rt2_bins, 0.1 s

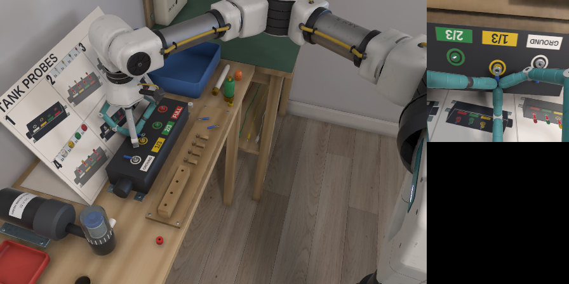R 655 -89 53, 0 0 -100, 30 95 0, 3, tips 0 -8 167, 8 4 168, -7 4 167. Base. Camera 204 397 741, 29 -61 -73, -90 -44 1

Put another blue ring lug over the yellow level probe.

0 128 127 127 128 128 128 255 128 128 128 128 128 128 128 128 128 128 128 128
